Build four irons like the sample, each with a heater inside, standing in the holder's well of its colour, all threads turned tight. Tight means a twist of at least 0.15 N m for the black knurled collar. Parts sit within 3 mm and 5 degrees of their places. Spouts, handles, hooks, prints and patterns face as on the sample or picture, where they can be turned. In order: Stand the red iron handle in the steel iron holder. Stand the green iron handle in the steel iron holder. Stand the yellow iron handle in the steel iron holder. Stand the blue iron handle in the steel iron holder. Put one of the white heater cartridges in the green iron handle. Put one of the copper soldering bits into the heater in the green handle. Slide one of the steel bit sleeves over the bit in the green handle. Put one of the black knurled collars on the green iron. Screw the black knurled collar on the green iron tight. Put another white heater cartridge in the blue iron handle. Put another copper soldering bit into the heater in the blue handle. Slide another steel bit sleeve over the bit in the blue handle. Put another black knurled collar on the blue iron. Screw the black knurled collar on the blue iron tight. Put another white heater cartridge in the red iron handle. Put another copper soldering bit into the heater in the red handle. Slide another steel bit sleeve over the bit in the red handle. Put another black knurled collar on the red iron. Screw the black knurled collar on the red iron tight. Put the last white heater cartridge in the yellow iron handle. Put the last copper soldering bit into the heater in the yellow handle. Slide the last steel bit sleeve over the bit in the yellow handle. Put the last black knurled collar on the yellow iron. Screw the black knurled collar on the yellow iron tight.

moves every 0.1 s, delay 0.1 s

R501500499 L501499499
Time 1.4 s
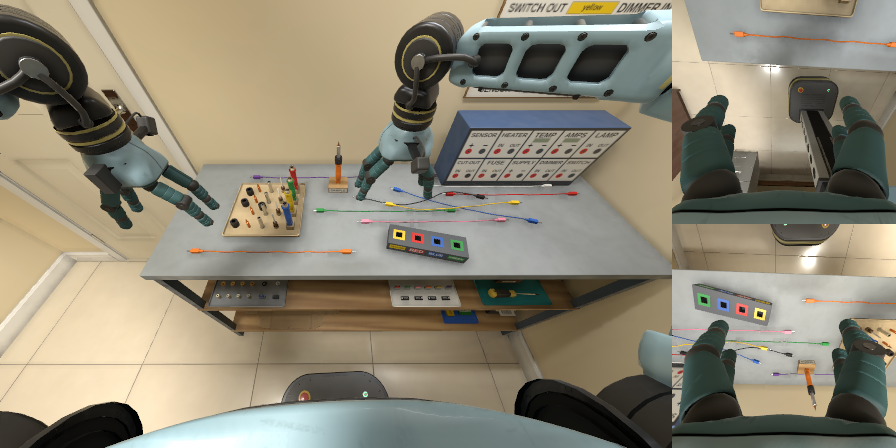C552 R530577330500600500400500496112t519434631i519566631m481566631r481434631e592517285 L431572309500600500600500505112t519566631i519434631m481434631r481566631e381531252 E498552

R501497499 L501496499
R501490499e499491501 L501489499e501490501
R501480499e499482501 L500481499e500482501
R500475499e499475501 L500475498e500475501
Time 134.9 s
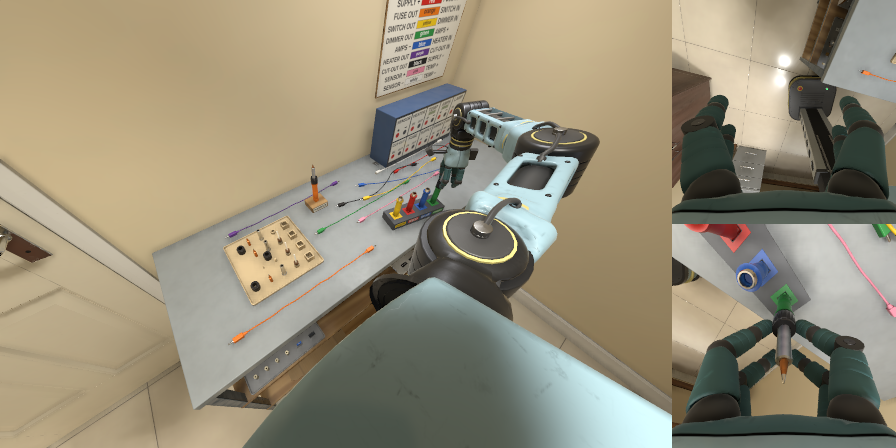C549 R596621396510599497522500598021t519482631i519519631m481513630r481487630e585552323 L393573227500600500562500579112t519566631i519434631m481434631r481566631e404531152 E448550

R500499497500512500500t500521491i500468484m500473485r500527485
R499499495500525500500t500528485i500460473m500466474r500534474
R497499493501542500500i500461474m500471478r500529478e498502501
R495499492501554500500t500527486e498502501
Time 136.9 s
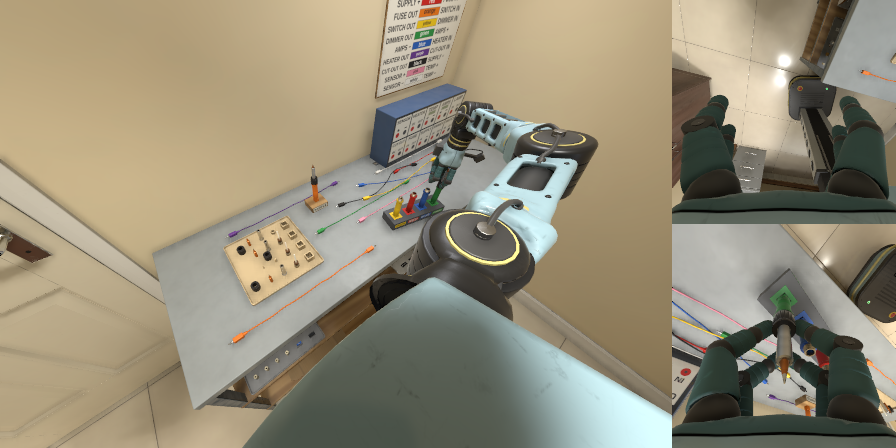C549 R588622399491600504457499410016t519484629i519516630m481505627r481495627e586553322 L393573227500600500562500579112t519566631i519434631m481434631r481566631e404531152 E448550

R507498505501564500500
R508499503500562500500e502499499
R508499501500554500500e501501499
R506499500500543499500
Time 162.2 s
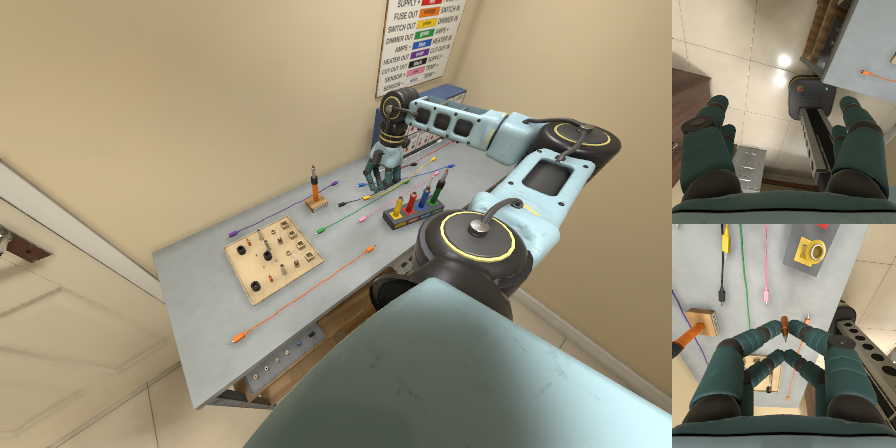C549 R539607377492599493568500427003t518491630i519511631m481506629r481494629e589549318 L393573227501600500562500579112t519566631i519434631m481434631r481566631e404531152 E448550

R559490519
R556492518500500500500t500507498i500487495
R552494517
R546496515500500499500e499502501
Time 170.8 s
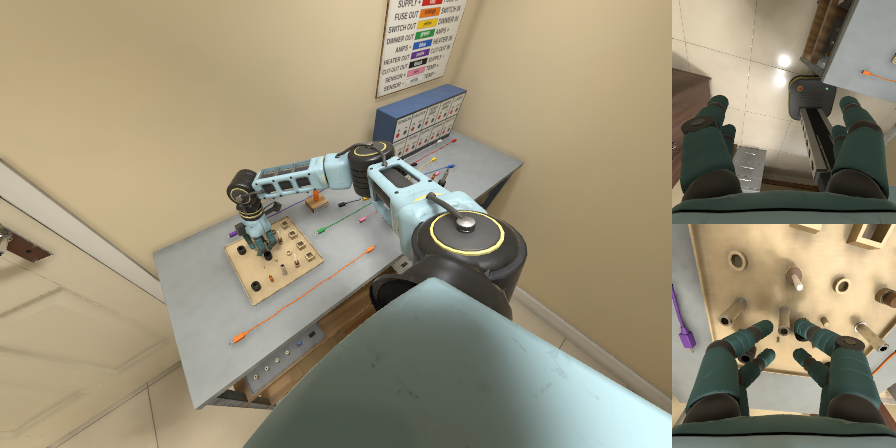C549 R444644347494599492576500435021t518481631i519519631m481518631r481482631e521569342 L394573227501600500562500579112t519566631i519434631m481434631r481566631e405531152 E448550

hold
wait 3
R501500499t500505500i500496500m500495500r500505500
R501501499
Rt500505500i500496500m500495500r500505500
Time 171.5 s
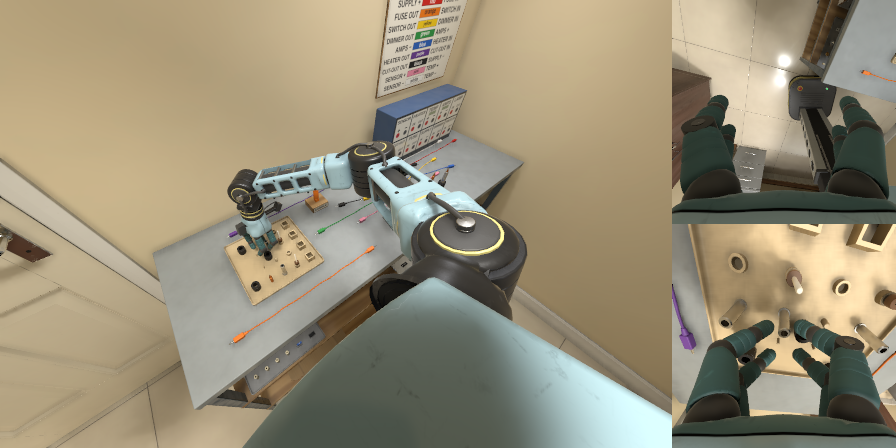C549 R444644347494599492576500435015t518485631i519516631m481515631r481485631e521569342 L394573227501600500562500579112t519566631i519434631m481434631r481566631e405531152 E448550

Rt500505500i500496500m500495500r500505500
Ri500496500m500496500r500504500
Ri500496500
R501496500t500503498i500496498m500496498r500504498
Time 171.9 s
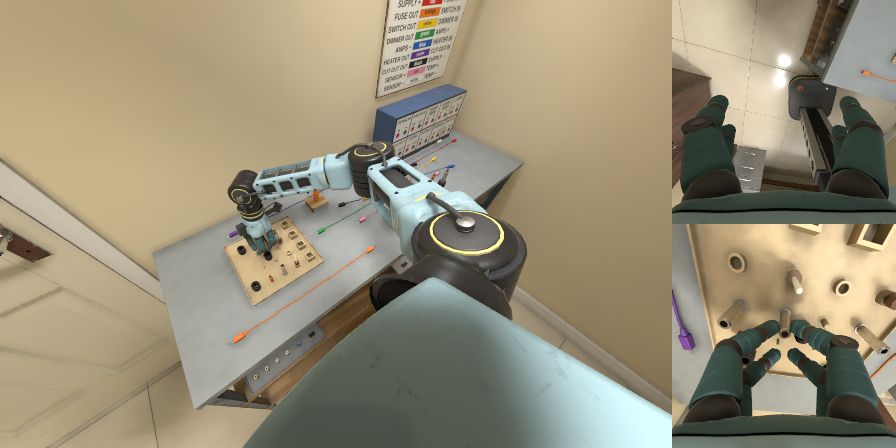C549 R444644347494599492576500435009t518488632i519513631m481511631r481489631e521569342 L394573227501600500562500579112t519566631i519434631m481434631r481566631e405531152 E448550

R501491500t500506497i500491496m500492496r500508496
R501481500t500508496i500488494m500489494r500511495
R502474499m500491496r500508496
R506469500i500488495r500507497
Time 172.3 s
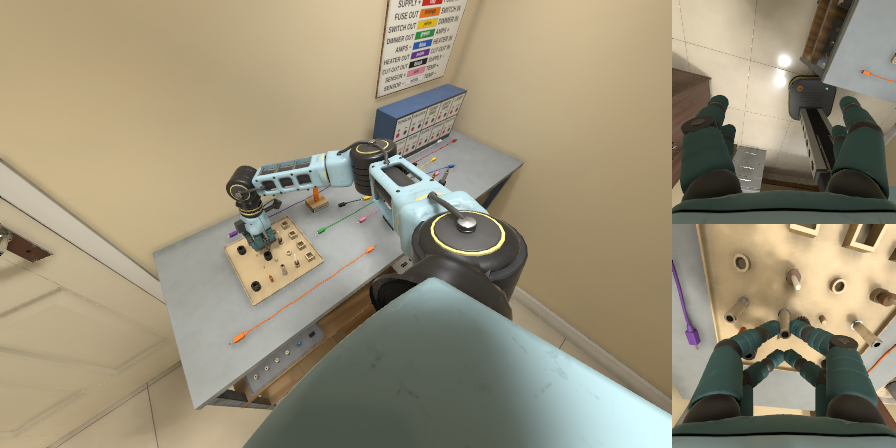C549 R444639347493599492576500435006t518490630i519512630m481506629r481494629e523567342 L394573227501600500562500579112t519566631i519434631m481434631r481566631e405531152 E448550

R512469503
R524470507e522484506
R536471511
R548472515
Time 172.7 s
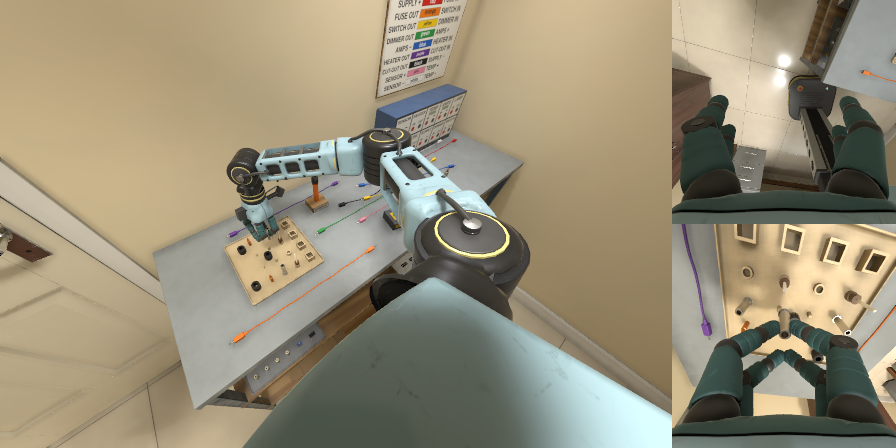C549 R452627349493600493576501435006t518490630i519512630m481506629r481494629e531561344 L394573227501600500562500579112t519566631i519434631m481434631r481566631e405531152 E448550

R556474517
R560476518
R561477518
R562478519
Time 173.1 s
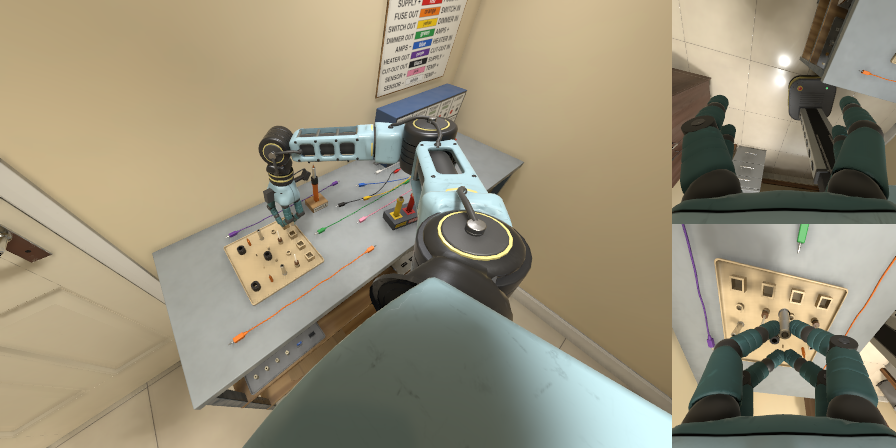C549 R472618355493599493576501435006t518490630i519512630m481506629r481494629e550557343 L394573227501600500562500579112t519566631i519434631m481434631r481566631e405531152 E448550

R562479519
R562480519
R562481519
R563482519500500498500
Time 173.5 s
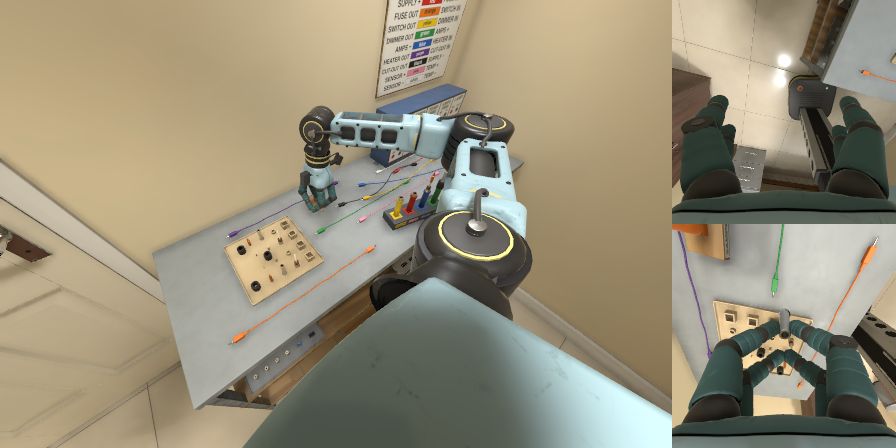C549 R494611363493599493576501435006t518490630i519512630m481506629r481494629e568553336 L394573227501600500562500579112t519566631i519434631m481434631r481566631e405531152 E448550

R563483519
R563483519
R563483519
R564484519e527497476
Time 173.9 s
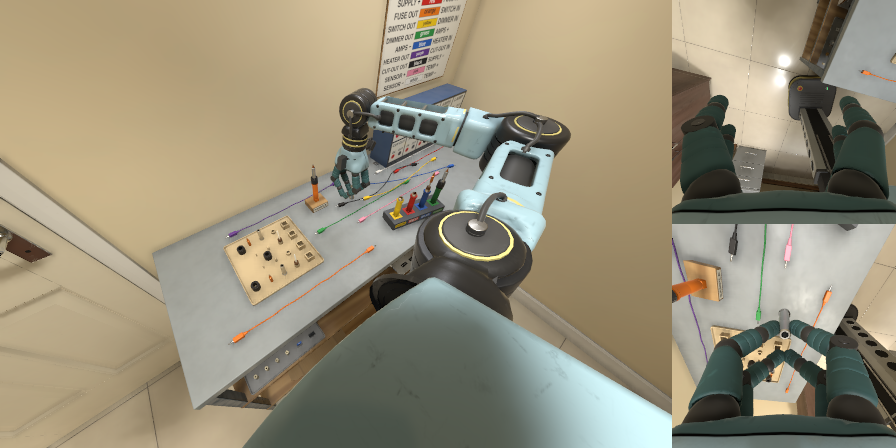C549 R519604371494600493576500435006t518490630i519512630m481506629r481494629e581550327 L394573227501600500562500579112t519566631i519434631m481434631r481566631e404531152 E448550

R564485519e522499478
R564486519e518500480
R563486519
R563486519
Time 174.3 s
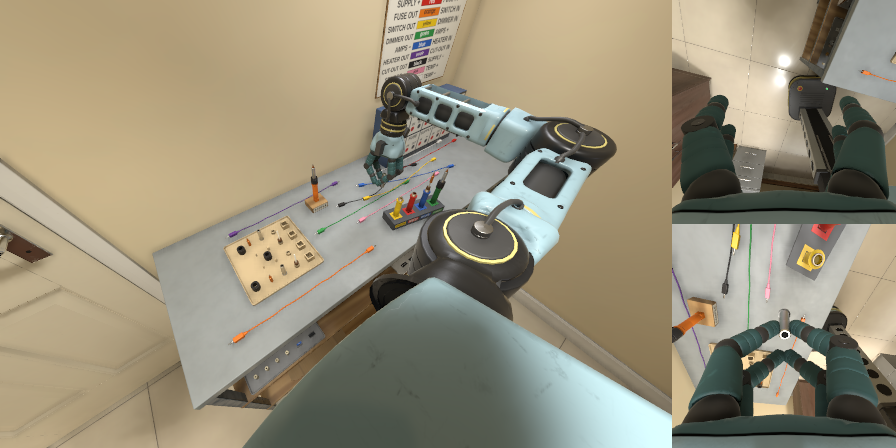C549 R539600377494600493576500435006t518490630i519512630m481506629r481494629e588550320 L393573227501600500562500579112t519566631i519434631m481434631r481566631e404531152 E448550

R563487519
R561489518
R557491517501500499500
R550493515e501502499
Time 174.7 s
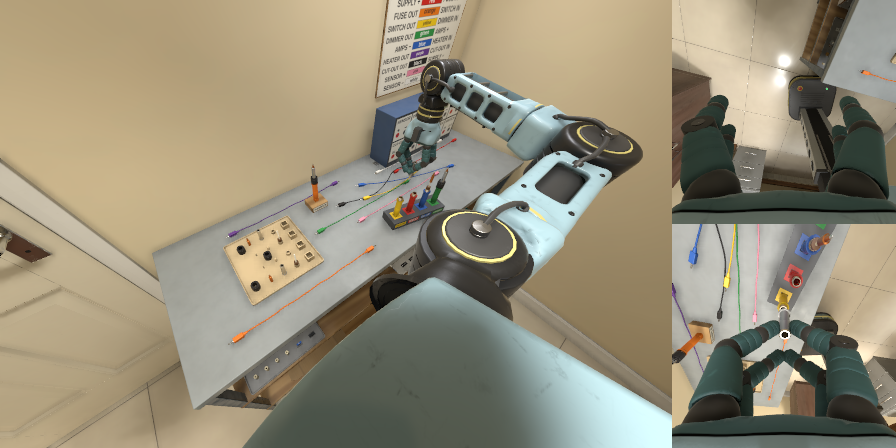C549 R561596384494600492576500435006t518490630i519512630m481506629r481494629e590549317 L393573227500600500562500579112t519566631i519434631m481434631r481566631e404531152 E448550

R543495513
R534499510
R526502507
R516504504
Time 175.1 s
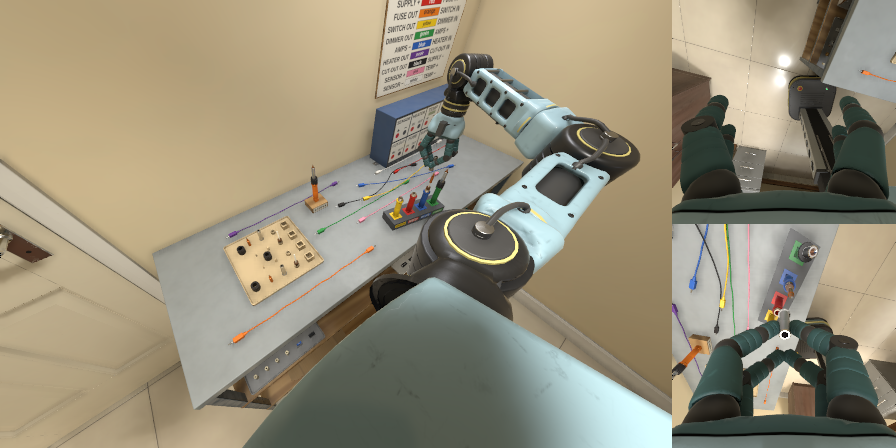C549 R574596388494600493576500435006t518490630i519512630m481506629r481494629e590550317 L393573227500600500562500579112t519566631i519434631m481434631r481566631e404531152 E448550

R508505502
R503504500
hold
hold
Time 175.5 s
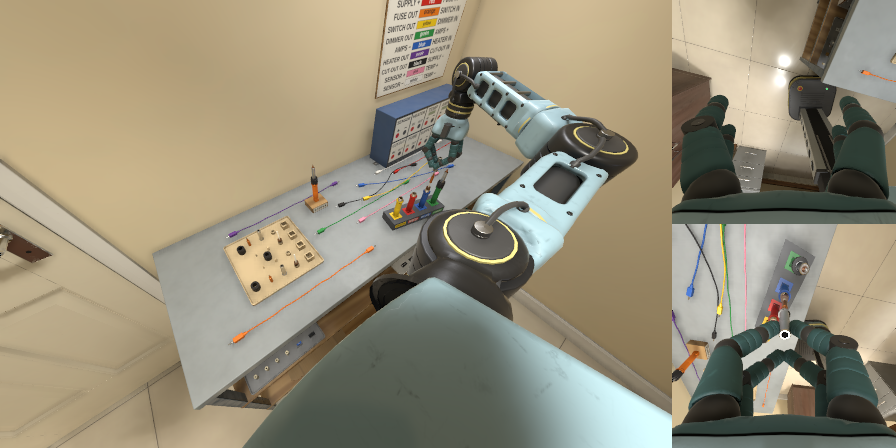C549 R576597389494600493576500435006t518490630i519512630m481506629r481494629e590550317 L393573227500600500562500579112t519566631i519434631m481434631r481566631e404531152 E448550

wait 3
R499499498
hold
hold
R500498498
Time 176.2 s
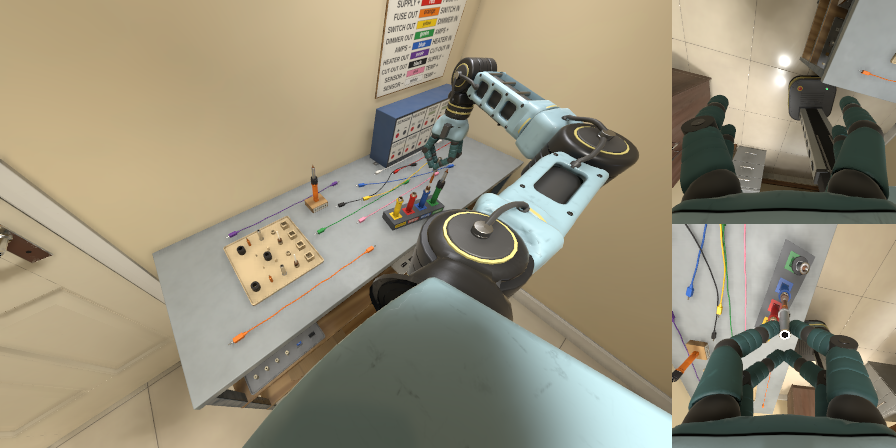C549 R576597389494600493576500435006t518490630i519512630m481506629r481494629e590550317 L393573227500600500562500579112t519566631i519434631m481434631r481566631e404531152 E448550

hold
hold
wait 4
R500500499499500500500
R501501499498500500500
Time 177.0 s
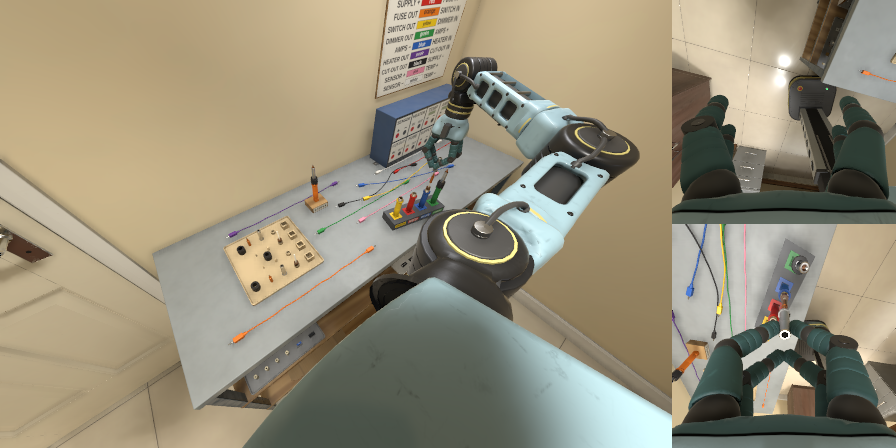C549 R576597389494600493576500435006t518490630i519512630m481506629r481494629e590550317 L393573227500600500562500579112t519566631i519434631m481434631r481566631e404531152 E448550

R501502499
R501502499
R500503498
R500504498
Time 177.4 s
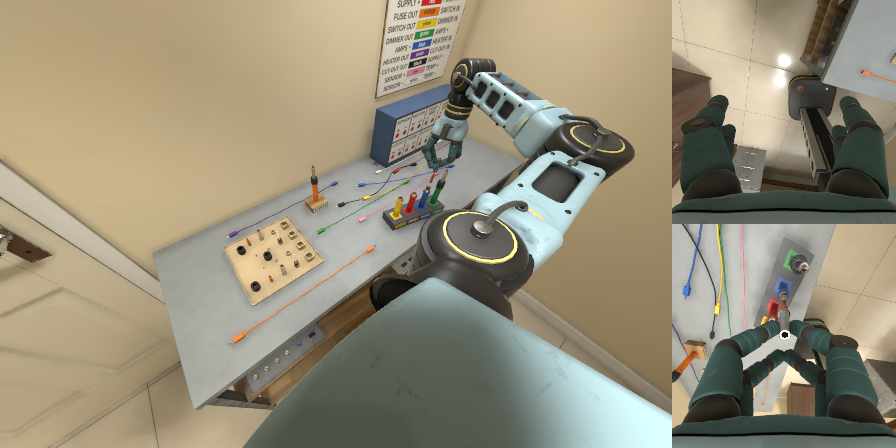C549 R576598389494599491576498435006t518490630i519512630m481506629r481494629e589550318 L393573227500600500562500579112t519566631i519434631m481434631r481566631e404531152 E448550

R500507498
R500511498
R500517499
R500521499
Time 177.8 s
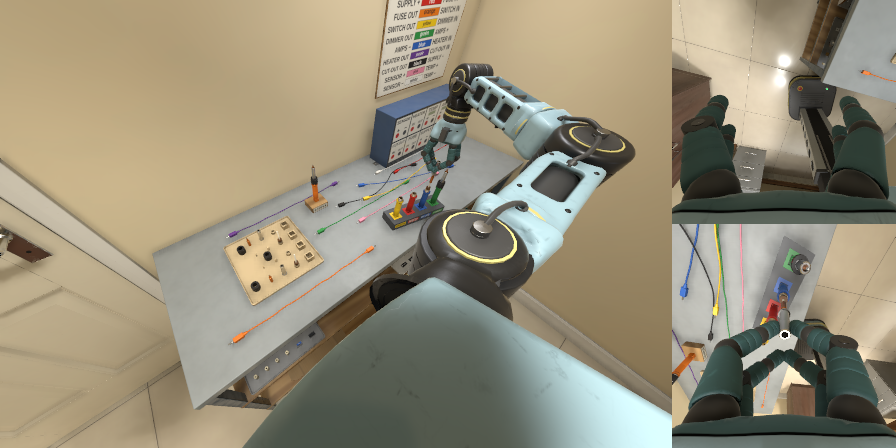C549 R576601389495599491576498435006t518490630i519512630m481506629r481494629e589550318 L393573227500600500562500579112t519566631i519434631m481434631r481566631e404531152 E448550

R501523499
R501522498t500505498i500490496m500494497r500505497
R500519498t500502499i500497499m500498499r500502499
R500516498t500499500i500501500m500501500r500499500
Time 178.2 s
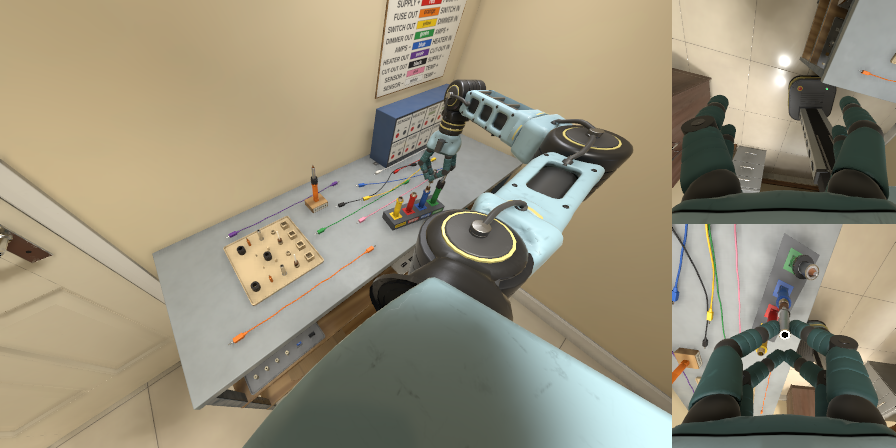C549 R576610389494599491576498435007t518489630i519512630m481506629r481494629e589550318 L393573227500600500562500579112t519566631i519434631m481434631r481566631e404531152 E448550

Rt500497500i500503500m500503500r500497500
Rt500495500i500505500m500505500r500495500
R500500499
Ri500502500m500506501r500495501
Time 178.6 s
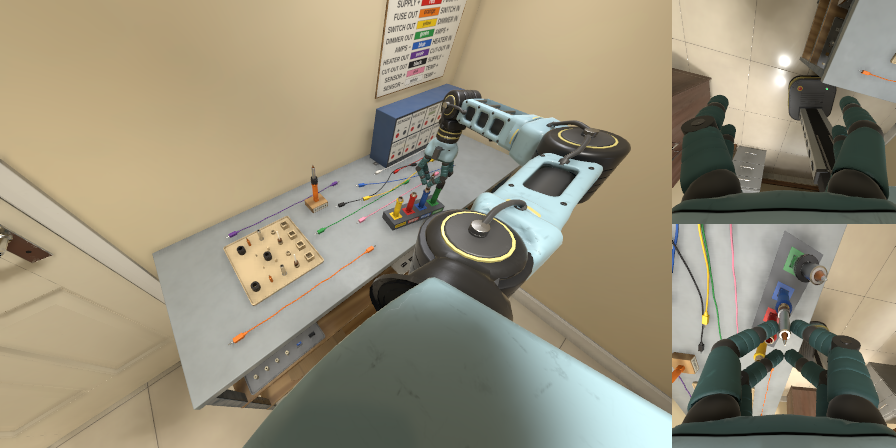C549 R576613389494599491576498435014t518485630i519516630m481510629r481490629e589550318 L393573227500600500562500579112t519566631i519434631m481434631r481566631e404531152 E448550

Rt500498500m500506501r500495501
R500498498m500505502r500495502
R500495498m500504501r500496501
R500490498t500493501i500507501m500509501r500491501
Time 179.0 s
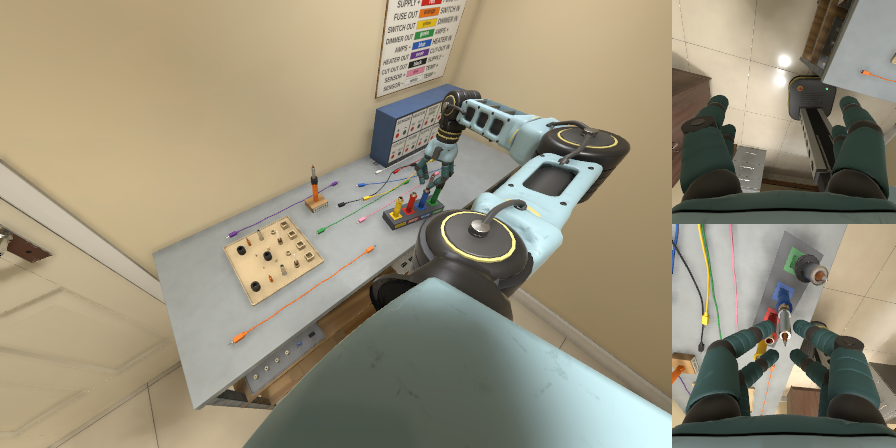C549 R576613389494599491576499435018t518483630i519517631m481516630r481485630e589550318 L393573227500600500562500579112t519566631i519434631m481434631r481566631e404531152 E448550

R500482499t500492501m500509501r500491501
R497477498i500507500m500507500e501501498
R488477495e501503500
R476481492e501502499
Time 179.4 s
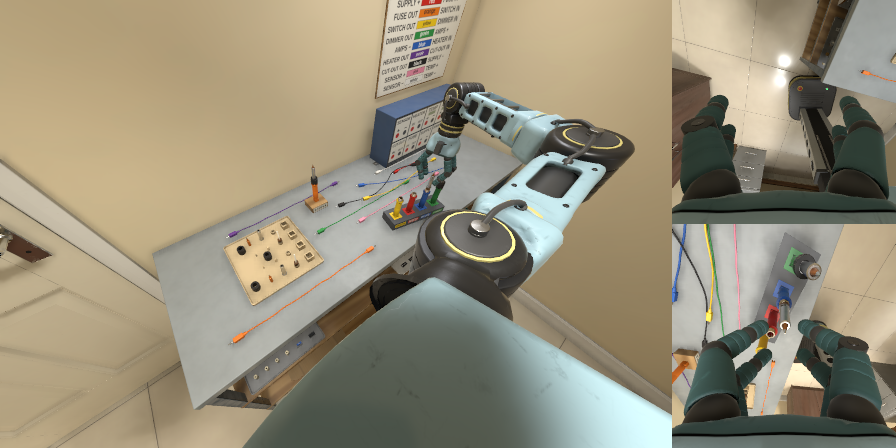C549 R575607389494599492576499435032t518475631i519524631m481524631r481477631e590550317 L393573227500600500562500579112t519566631i519434631m481434631r481566631e404531152 E448550

R461487488499499501500
R450493484
R443498481498499502500
R439501480498499502500
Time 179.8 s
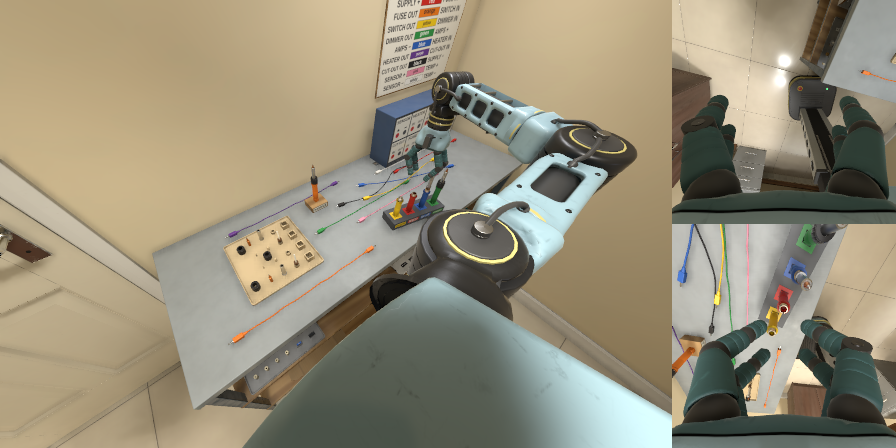C549 R561603385494599491576499435034t518475631i519525631m481525631r481476631e590550318 L393573227500600500562500579112t519566631i519434631m481434631r481566631e404531152 E448550

R438504480
R437507480499498502500
R437508480
R437509480498499502500
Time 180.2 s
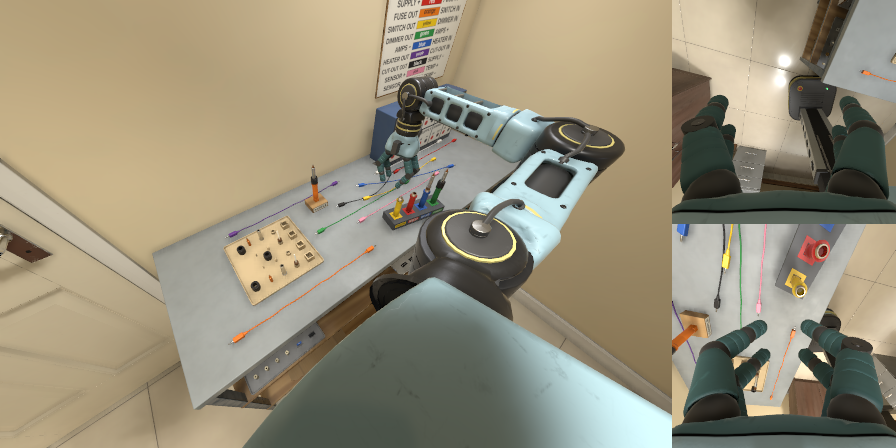C549 R539605378493599489577499437034t518475631i519525631m481525631r481476631e586550322 L393573227500600500562500579112t519566631i519434631m481434631r481566631e404531152 E448550

R438511480498499502500
R438512481498499503500
R438512481
R439512481499499502500
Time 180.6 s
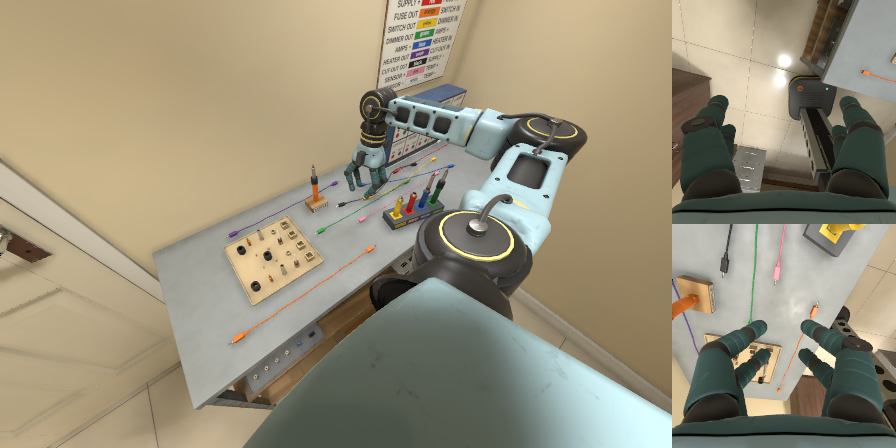C549 R516609371491599487578499438034t518475631i519525631m481525631r481476631e578551330 L393573227500600500562500579112t519566631i519434631m481434631r481566631e404531152 E448550

R439513481499499502500
R439514480498498502500
R439515480
R439515481499499502500e457507520
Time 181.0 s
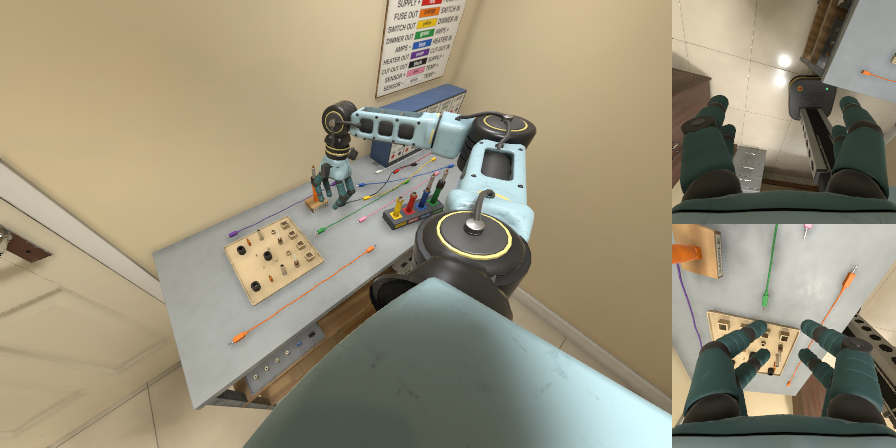C549 R494614364490598485579498439034t518475631i519525631m481525631r481476631e565554338 L394573227500600500562500579112t519566631i519434631m481434631r481566631e404531152 E448550

R439516481499499502500e454507517
R440516482499499502500e450506515
R440517482499499502500
R440518482499499502500
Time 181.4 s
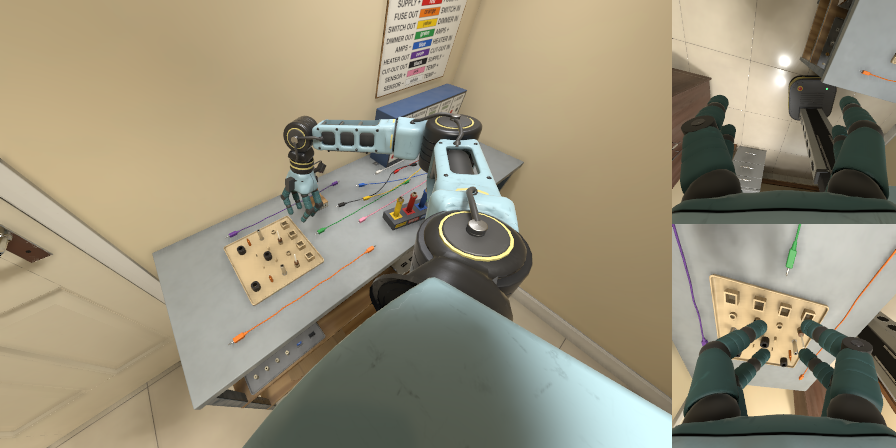C549 R471620358489598483580498440034t518475631i519525631m481525631r481476631e547557344 L394573227500600500562500579112t519566631i519434631m481434631r481566631e405531152 E448550

R441519482
R441520481499499502500
R442522482
R443523483500499503500
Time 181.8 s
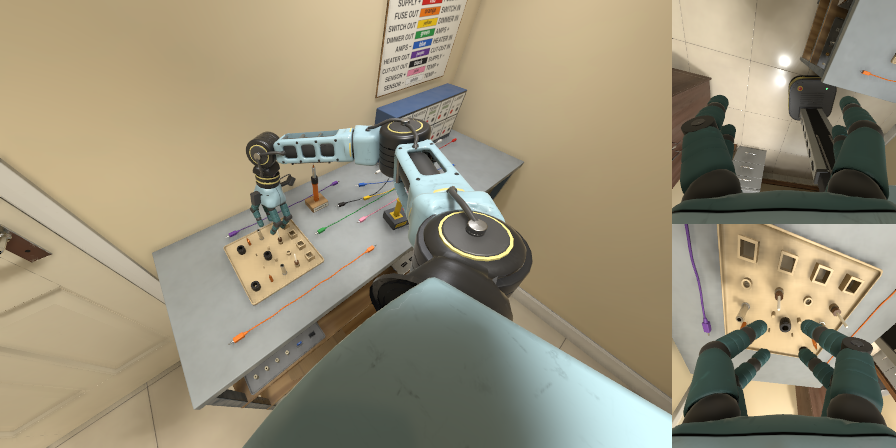C549 R450627351489597481581498441034t518475631i519525631m481525631r481476631e527561344 L394573227500600500562500579112t519566631i519434631m481434631r481566631e405531152 E448550

R447524484500499503500
R452525485500499502500
R461526488500499502500
R470526491
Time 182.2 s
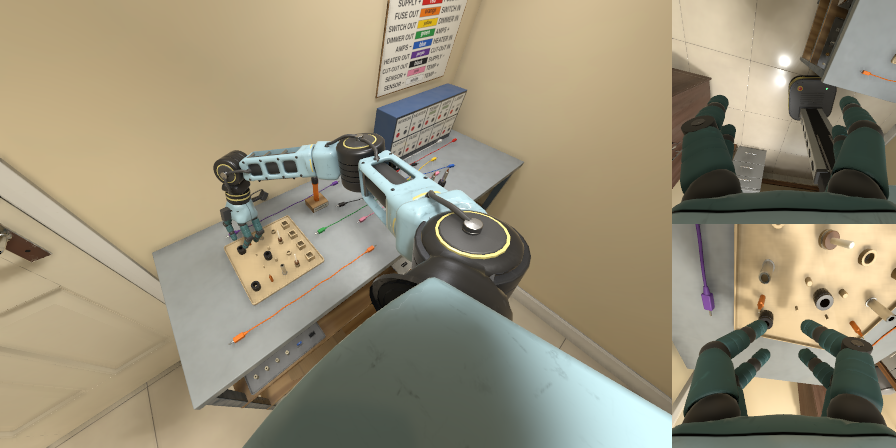C549 R431636345487597479582499443034t518475631i519525631m481525631r481476631e509567338 L394573227500600500562500579112t519566631i519434631m481434631r481566631e405531152 E448550

R482525495
R492523498
R498517500
R501512500
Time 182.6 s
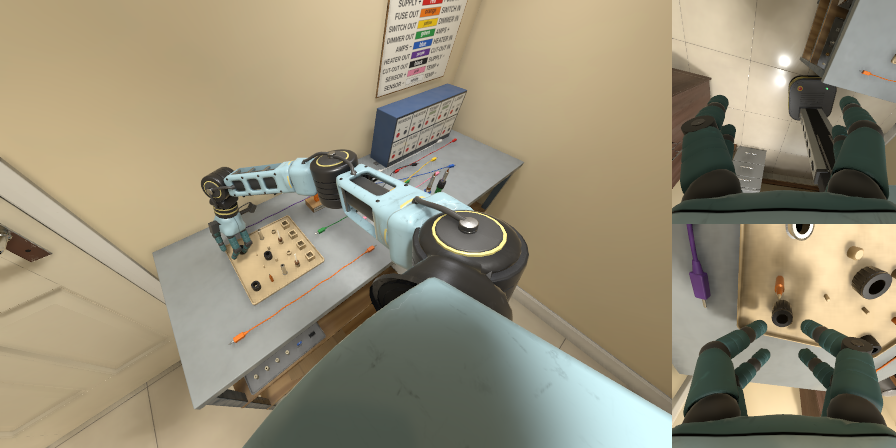C549 R424645344486597479582499443034t518475631i519525631m481525631r481476631e502571334 L394573227500600500562500579112t519566631i519434631m481434631r481566631e405531152 E448550

hold
R501502500500500500500
hold
hold
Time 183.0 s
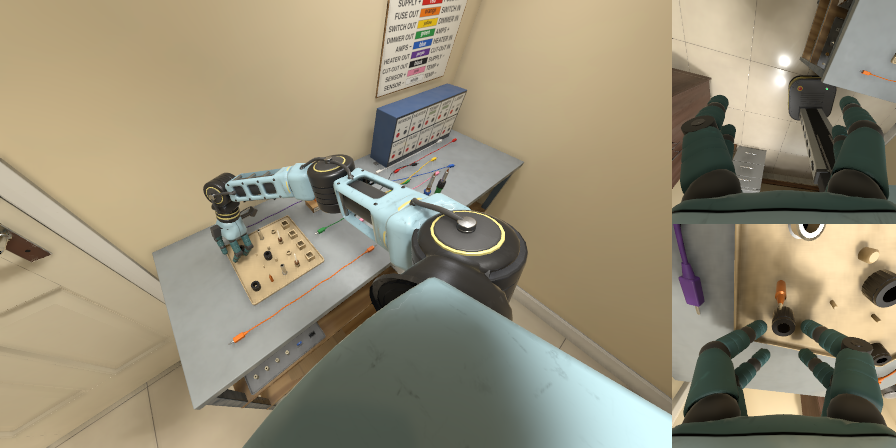C549 R424647344486597480582500443034t518475631i519525631m481525631r481476631e502572333 L394573227501600500562500579112t519566631i519434631m481434631r481566631e405531152 E448550

hold
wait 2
R502499501
R503499501
hold
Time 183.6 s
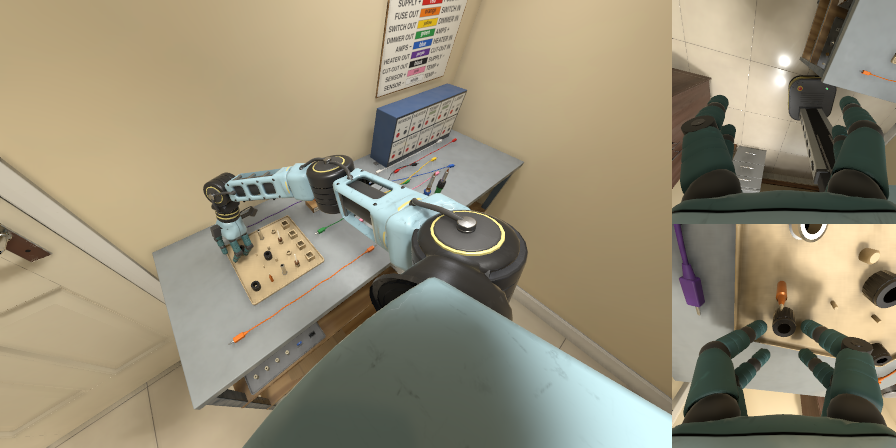C549 R424647344486597480582500443034t518475631i519525631m481525631r481476631e502572333 L394573227501600500562500579112t519566631i519434631m481434631r481566631e405531152 E448550

hold
hold
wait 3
R501501500t500512500i500489501m500489501r500511500
R501502500
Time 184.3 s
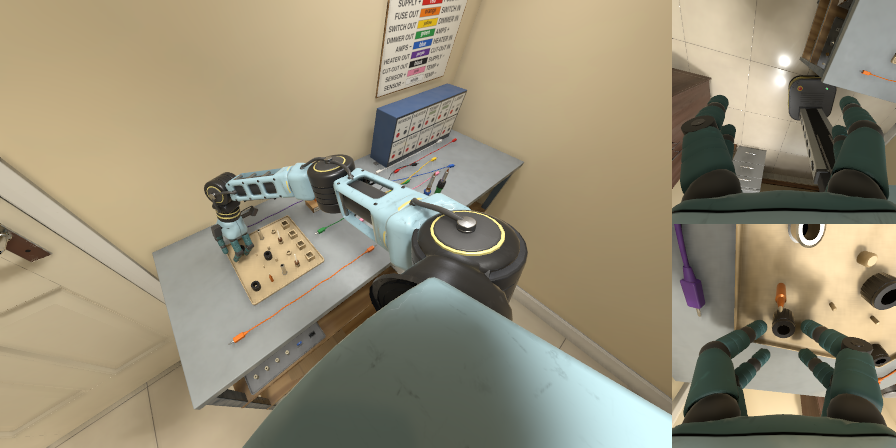C549 R424647344486597480582500443030t518477632i519523631m481523631r481477631e502572333 L394573227501600500562500579112t519566631i519434631m481434631r481566631e405531152 E448550

R501502500t500502499i500497500m500497500r500503499
Rt500505498i500492497m500492497r500509497
Rt500511495i500483492m500485493r500515493
Rt500516494i500477490m500479490r500522490
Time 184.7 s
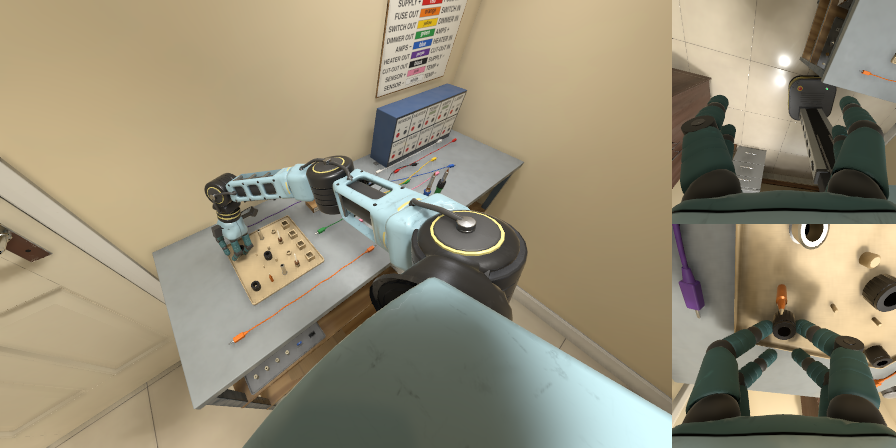C549 R424648344486597480582500443018t518483631i519518631m481512629r481489629e502572333 L394573227501600500562500579112t519566631i519434631m481434631r481566631e405531152 E448550

R501496500r500516492
R502491500t500515494i500478490m500489495r500511495
R503483500
R505477501i500477490
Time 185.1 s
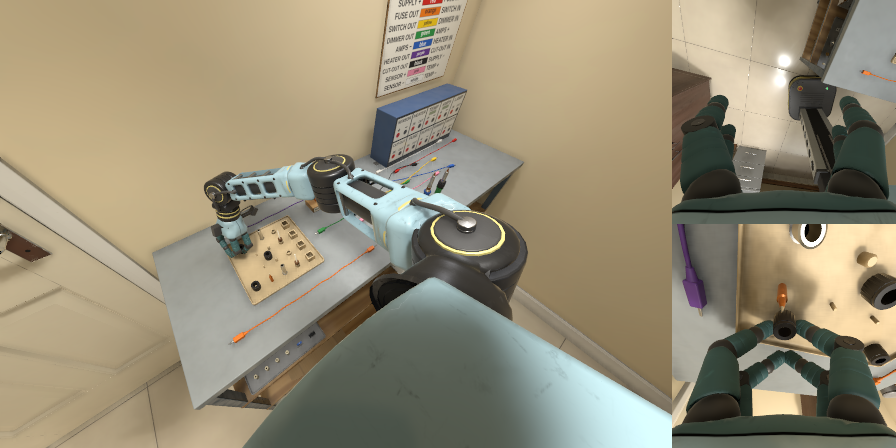C549 R424645344486597480582500443017t518484630i519518631m481506627r481495627e503571334 L394573227501600500562500579112t519566631i519434631m481434631r481566631e405531152 E448550

R514473503
R525472506500499500500
R538471510500497500500
R548472513499496500500
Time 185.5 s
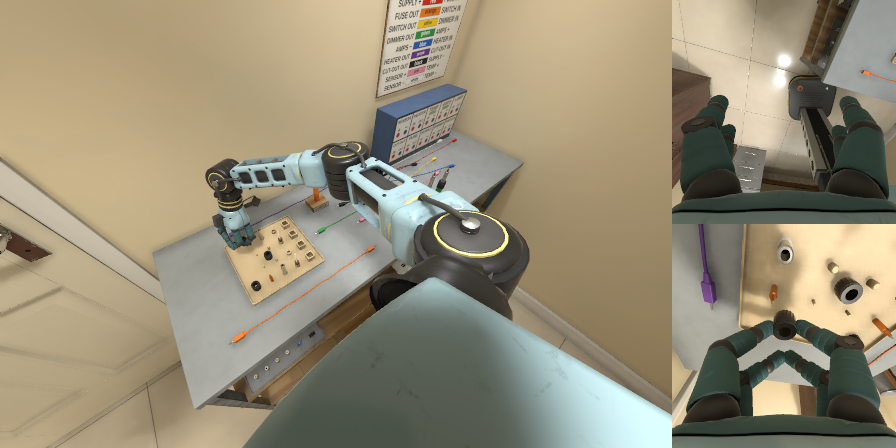C549 R432635346486597480583500444017t518484630i519517631m481506627r481495627e513566340 L394573227501600500562500579112t519566631i519434631m481434631r481566631e405531152 E448550

R554474515499496500500
R558475516499497500500
R559477516499497499500
R560479516499496499500
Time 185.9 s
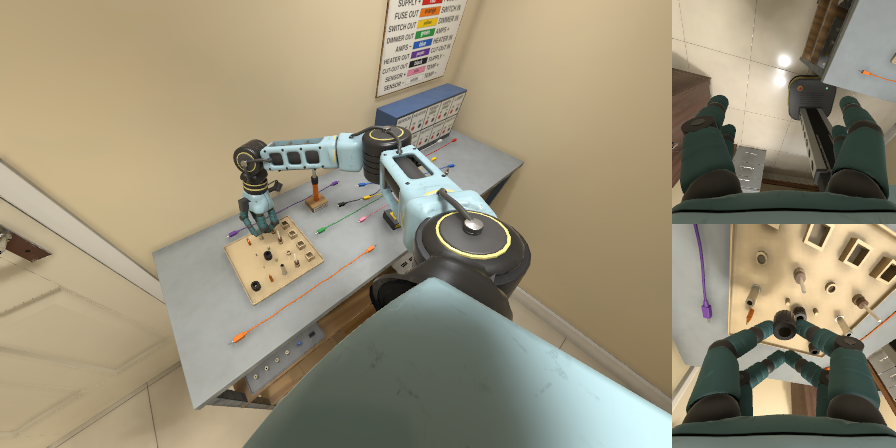C549 R451626352487597479585501447017t518484630i519517631m481506627r481495627e532561344 L394573227501600500562500579112t519566631i519434631m481434631r481566631e405531152 E448550

R559480516499496499500
R560481516500496499500
R560481516500496499500
R561482516499496500500
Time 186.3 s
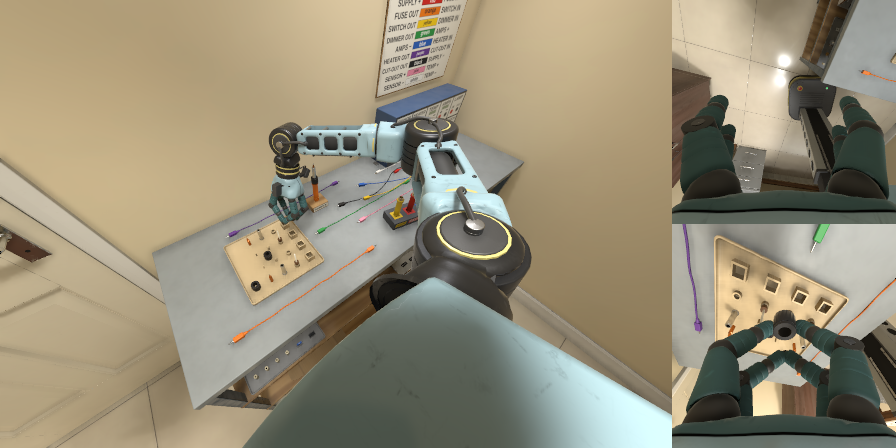C549 R472620358488597479587500451017t518484630i519517631m481506627r481495627e551557343 L394573227501600500562500579112t519566631i519434631m481434631r481566631e405531152 E448550

R561483516499496500500
R561484516499496499500
R561484516500496499500
R560484517500496499500
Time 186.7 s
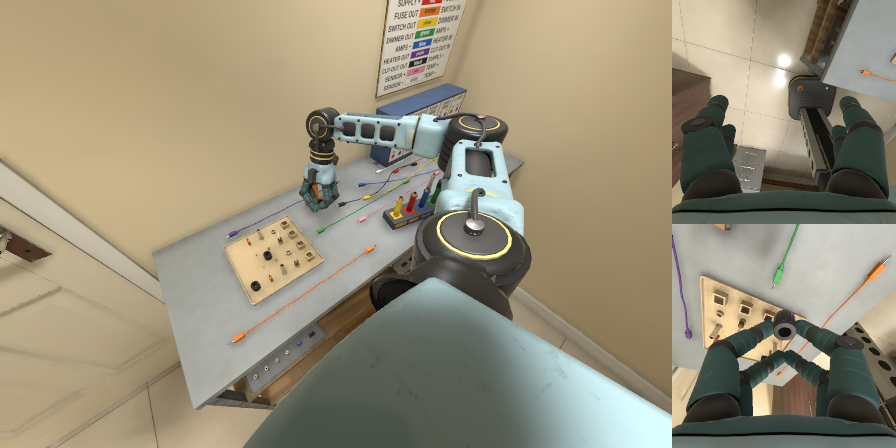C549 R494614364489597478590500456017t518484630i519517631m481506627r481495627e566554338 L394573227501600500562500579112t519566631i519434631m481434631r481566631e405531152 E448550

R561484517500496499500
R561485516500496499500
R561485516
R561486516499497500500
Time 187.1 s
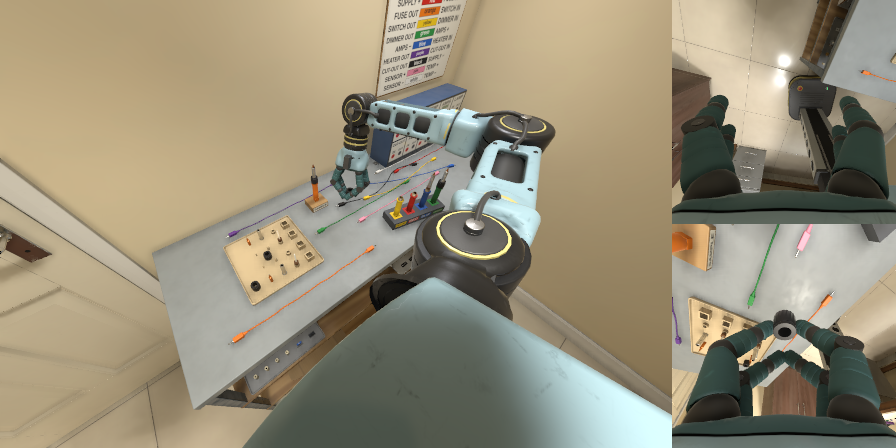C549 R516608370490597478591500459017t518484630i519517631m481506627r481495627e577551330 L394573227501600500562500579112t519566631i519434631m481434631r481566631e404531152 E448550

R561486516499496500500
R561487516500496499500e516499486
R561487517500496499500e513501488
R561488517500496499500
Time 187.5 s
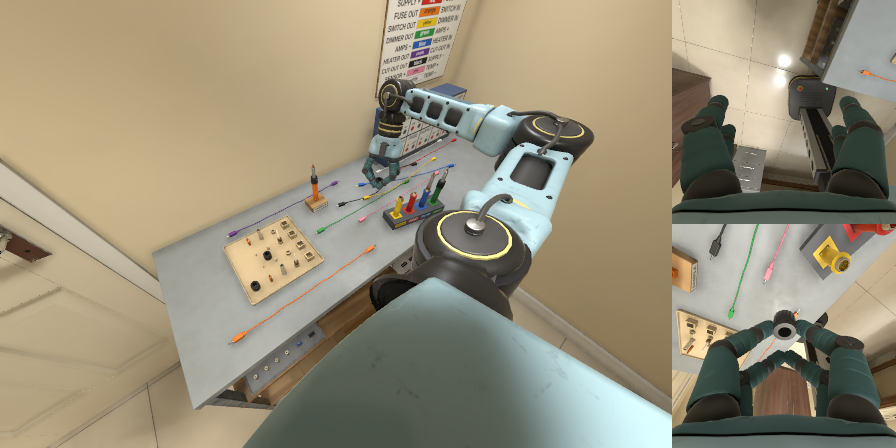C549 R538603377491597477593500464017t518484630i519517631m481506627r481495627e584550325 L393573227501600500562500579112t519566631i519434631m481434631r481566631e404531152 E448550

R561489516500496499500
R560490515500496499500
R557491515
R553492514501497499500
